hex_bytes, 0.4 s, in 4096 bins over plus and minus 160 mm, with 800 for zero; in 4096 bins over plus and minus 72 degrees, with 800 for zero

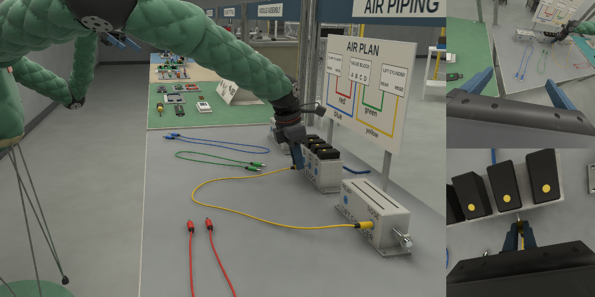R 203 381 988, 26 96 4, 16 0 -99, 12. L -352 115 1518, 79 53 -29, -26 -13 -96, 110. Camera 434, 0 32 95, 100 0 0

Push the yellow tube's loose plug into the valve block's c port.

8687FD8138037E77FEFF48007FF7FF800800800000
